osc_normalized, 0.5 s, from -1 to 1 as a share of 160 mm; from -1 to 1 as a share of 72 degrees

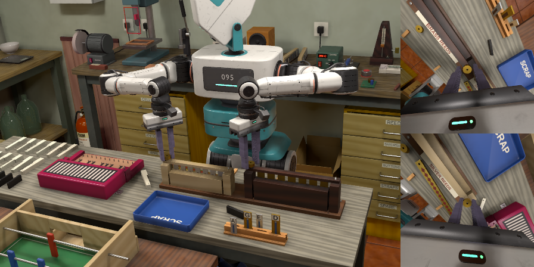R 424 -132 117, 0 0 -100, 72 -69 0, 25. L 422 181 137, 0 0 -100, 89 -45 0, 38. Base. Camera 1779 690 906, -81 -41 -41, -42 91 -8

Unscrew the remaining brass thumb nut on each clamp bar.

[0.001, -0.001, 0.002, 0.000, -0.001, -0.282, 0.41, 0.001, -0.002, 0.001, 0.000, 0.001, -0.829, 0.41, 0.000, 0.000, 0.000]
